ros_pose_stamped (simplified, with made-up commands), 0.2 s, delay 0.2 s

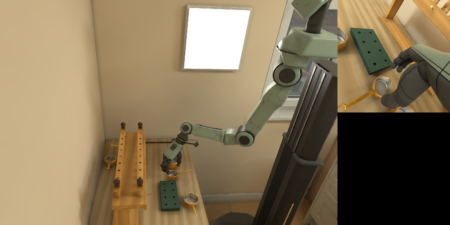R 567 -47 84, -2 1 -100, 72 69 0, 77, tips 19 8 149, 31 104 150, 8 105 150, -13 48 80. Base. Camera 571 1096 1147, 3 -86 -51, -100 -7 5
pose: {position: {x: 0.5672, y: -0.0468, z: 0.0835}, orientation: {x: -0.394, y: -0.919, z: -0.002, w: 0.011}}
gripper: {position: 0.0773}
thumb: {thumb_x: 0.0193, thumb_y: 0.0079, thumb_z: 0.1486}
index: {index_x: 0.0308, index_y: 0.1042, index_z: 0.1501}
middle: {middle_x: 0.0081, middle_y: 0.1046, middle_z: 0.1498}
ring: {ring_x: -0.0133, ring_y: 0.0484, ring_z: 0.0797}
base: {forward: 0.0000, left: 0.0000, turn_left: 0.000}

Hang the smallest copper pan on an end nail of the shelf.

pose: {position: {x: 0.5663, y: -0.0465, z: 0.0631}, orientation: {x: -0.387, y: -0.922, z: 0.000, w: -0.001}}
gripper: {position: 0.0769}
thumb: {thumb_x: 0.0195, thumb_y: 0.0079, thumb_z: 0.1485}
index: {index_x: 0.0308, index_y: 0.1037, index_z: 0.1501}
middle: {middle_x: 0.0081, middle_y: 0.1044, middle_z: 0.1497}
ring: {ring_x: -0.0133, ring_y: 0.0482, ring_z: 0.0802}
base: {forward: 0.0001, left: 0.0000, turn_left: 0.000}
